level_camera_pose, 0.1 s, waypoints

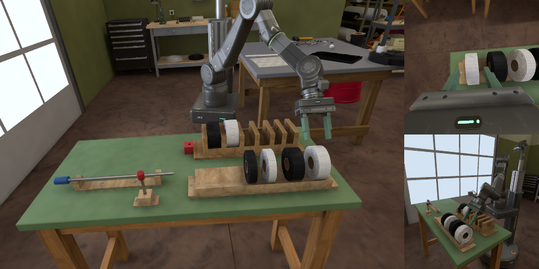R 349 421 664, 2 80 -60, -100 -1 -4, 57. Base. Camera 580, -3 51 86, 100 5 0
R587605416502580440400499496057 B500500500

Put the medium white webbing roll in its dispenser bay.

R587606416
